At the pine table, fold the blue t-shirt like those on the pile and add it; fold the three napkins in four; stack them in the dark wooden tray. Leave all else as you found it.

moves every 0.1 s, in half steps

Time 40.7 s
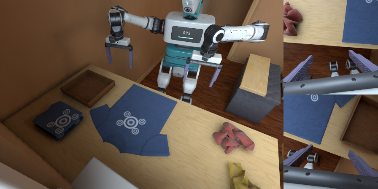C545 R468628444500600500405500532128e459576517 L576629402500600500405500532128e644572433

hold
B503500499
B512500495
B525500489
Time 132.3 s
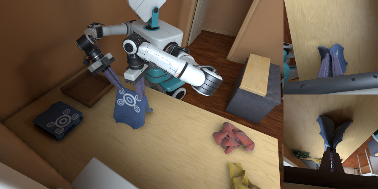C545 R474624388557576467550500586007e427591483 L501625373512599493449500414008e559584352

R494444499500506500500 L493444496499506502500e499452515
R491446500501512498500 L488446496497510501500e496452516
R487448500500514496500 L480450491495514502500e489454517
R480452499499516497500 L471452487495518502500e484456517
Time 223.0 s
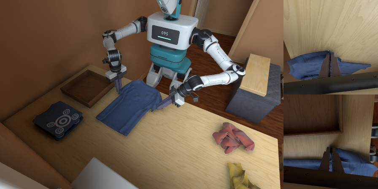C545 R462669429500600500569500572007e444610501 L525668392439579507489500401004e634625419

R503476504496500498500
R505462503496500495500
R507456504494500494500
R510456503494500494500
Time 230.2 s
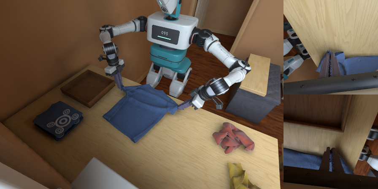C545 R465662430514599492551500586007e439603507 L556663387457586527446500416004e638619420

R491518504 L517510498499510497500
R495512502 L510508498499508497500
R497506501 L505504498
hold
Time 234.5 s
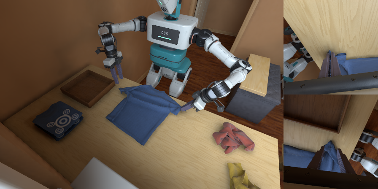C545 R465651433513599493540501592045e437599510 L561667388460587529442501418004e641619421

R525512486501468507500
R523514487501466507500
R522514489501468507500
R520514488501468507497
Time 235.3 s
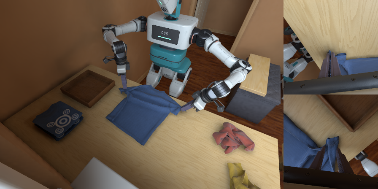C545 R474658429504600499489501599039e445600500 L561667388460587529442501418004e641619421

R509518496502468505500
R506520497499468506497
R504524497500476504500
R501530498501484503500
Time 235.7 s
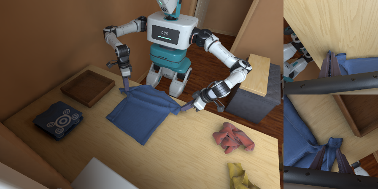C545 R475663428500600500469500595039e447601498 L561667388460587529442501418004e641619421

R500532500
R500528500
R500522500500500500500
R500516500
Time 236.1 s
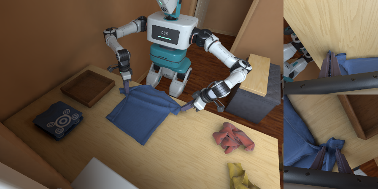C545 R475669428500600500467500594036e447604498 L561667388460587529442501418004e641619421

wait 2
R500502500
hold
R500502500500500500490
R500502500500500500490
R500502500500500500490
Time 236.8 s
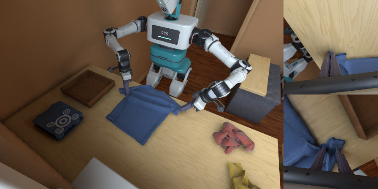C545 R475669428500600500467500594027e447605498 L561667388460587529442501418004e641619421

hold
R500502500500500500496
hold
R498500499500500500490
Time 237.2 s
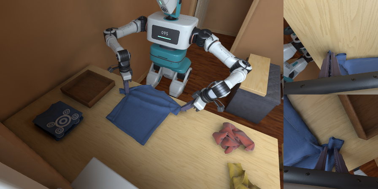C545 R475669428500600500467500594022e447605498 L561667388460587529442501418004e641619421

R498500499500500500490
R500502500500500500494
R500502500500500500494
R500502500500500500494
hold
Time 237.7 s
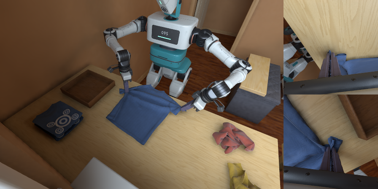C545 R475669428500600500467500594005e447605498 L561667388460587529442501418004e641619421

hold
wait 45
R499498502
R498494504
R498488504
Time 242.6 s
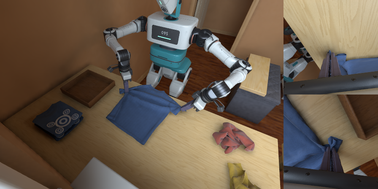C545 R475668428500600500467500594005e447604498 L561667388460587529442501418004e641619421

R497482505
R497478505
R499480506
R499484506
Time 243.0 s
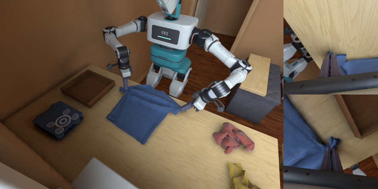C545 R474665429500600500467500594005e446602499 L561667388460587529442501418004e641619421

R498486504
R499488502
R499492502
hold
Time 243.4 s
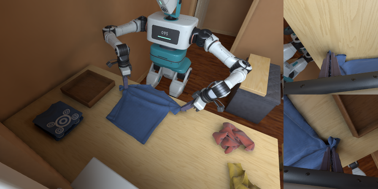C545 R474662430500600500467500594005e445601499 L561667388460587529442501418004e641619421

hold
R500500500
hold
R500500500500500500496
R498500504500504500500
R496500507501506498500
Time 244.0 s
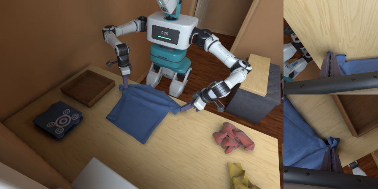C545 R474662431500600500469500595004e445601500 L561667388460587529442501418004e641619421

R493500512501510494509
R492502516502516492500
R491502518502518492500
R491502518503518490500
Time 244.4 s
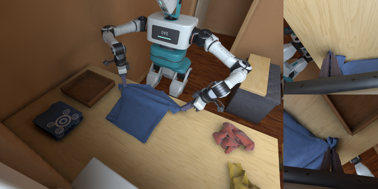C545 R472662434506600501480500598005e442602503 L561667388460587529442501418004e641619421

R492502516503516490509
R491502518502516492500
R492502519502518492500
R491504518500518491500
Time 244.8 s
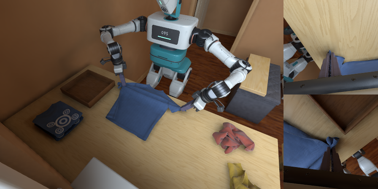C545 R470662438514599501493500600005e439604508 L561667388460587529442500418004e641619421

R492504516499516493500
R493504517501516494500
R491506518501516494500
R491506518501514494500
